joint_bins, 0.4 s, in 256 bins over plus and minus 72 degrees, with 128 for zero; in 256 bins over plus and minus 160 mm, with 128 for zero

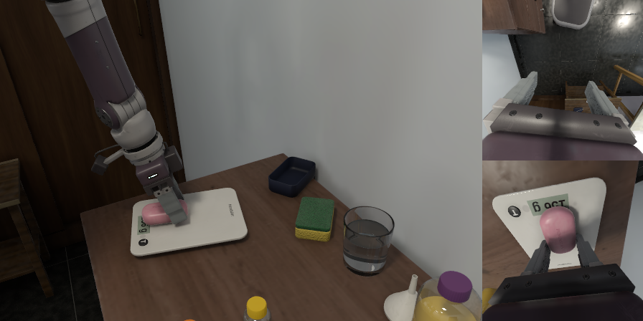R joints 47 12 91 64 -84 11 127, 250 -449 42, 0 -27 -96, 100 -1 1, 51. L joints -32 35 -6 106 0 45 32, 413 -33 289, 0 0 -100, 0 100 0, 94. Torso joints 875. Camera -402 -450 509, 84 -17 -51, -23 -97 -6

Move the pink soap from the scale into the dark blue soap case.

133 129 110 144 131 124 117 122 128 128 128 128 128 128 128 255 128
